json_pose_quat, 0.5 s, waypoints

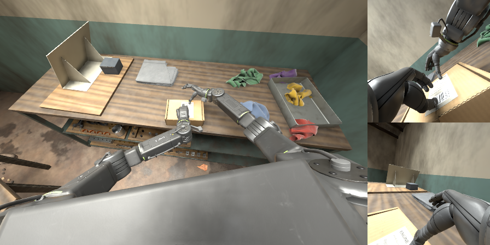R 636 -112 903, 15 70 -70, 87 25 43, 81, tips 16 -16 99, 18 89 104, 4 89 105, -11 90 103, -24 88 86. L 515 -86 892, 53 -10 -84, -84 5 -54, 22, tips 13 -24 104, 20 -59 105, 5 -59 105, -8 -34 55, -18 -33 50. Base. Head -9 60. Camera 117 -11 1480, 49 -8 -87, -16 -99 0
{"right": {"position": [0.636, -0.112, 0.903], "rotation": [0.136, -0.497, -0.778, -0.361], "gripper": 0.081, "thumb": [0.016, -0.016, 0.099], "index": [0.018, 0.089, 0.104], "middle": [0.004, 0.089, 0.105], "ring": [-0.011, 0.090, 0.103], "little": [-0.024, 0.088, 0.086]}, "left": {"position": [0.515, -0.086, 0.892], "rotation": [0.168, -0.650, 0.705, -0.228], "gripper": 0.022, "thumb": [0.013, -0.024, 0.104], "index": [0.020, -0.059, 0.105], "middle": [0.005, -0.059, 0.105], "ring": [-0.008, -0.034, 0.055], "little": [-0.018, -0.033, 0.050]}, "base": [0.000, 0.000, 0.000], "head": [-0.161, 1.049]}

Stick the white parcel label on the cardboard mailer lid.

{"right": {"position": [0.633, -0.152, 0.961], "rotation": [0.132, -0.494, -0.779, -0.364], "thumb": [0.012, -0.011, 0.103]}, "left": {"position": [0.496, -0.050, 0.952], "rotation": [0.163, -0.651, 0.700, -0.243], "gripper": 0.080, "thumb": [0.012, 0.018, 0.100], "index": [0.020, -0.086, 0.105], "middle": [0.005, -0.088, 0.105], "ring": [-0.009, -0.034, 0.055]}, "head": [-0.158, 1.048]}
